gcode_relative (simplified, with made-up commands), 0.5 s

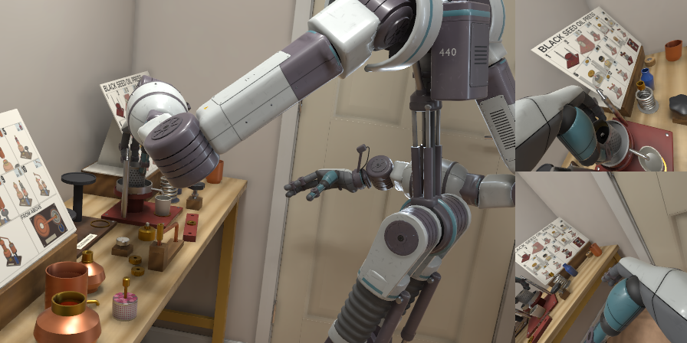R 390 -166 68, 37 83 -42, 87 -46 -16, 119, tips 21 -14 152, 30 130 154, 6 130 154. L 678 237 137, 0 0 -100, -97 26 0, 50, tips 22 -20 153, 34 -88 155, 9 -92 154. Base. Camera -663 1419 634, 59 -76 -26, -77 -63 11

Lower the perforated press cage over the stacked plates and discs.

T2 G91 G1 X0.1 Y0.2 Z-2.3 A0.0 B0.0 C0.0 S34.9
